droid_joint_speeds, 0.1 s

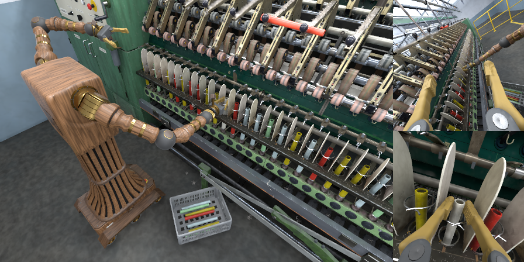R joints 42 53 132 69 -99 9 164, 693 -451 908, 100 9 -3, 9 -100 0, 20. L joints 146 60 51 128 31 -17 65, 394 69 1237, 27 -96 -7, -91 -23 -34, 100. Torso joints 362. Camera -194 -1046 1683, 52 49 -70, 68 -74 -2

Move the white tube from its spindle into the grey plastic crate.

[0.01, 0.04, 0.04, 0.09, 0.40, -0.06, -0.39, 1.00, 0.02, 0.00, -0.01, 0.00, 0.00, -0.01, 0.01, 0.00, -0.003]
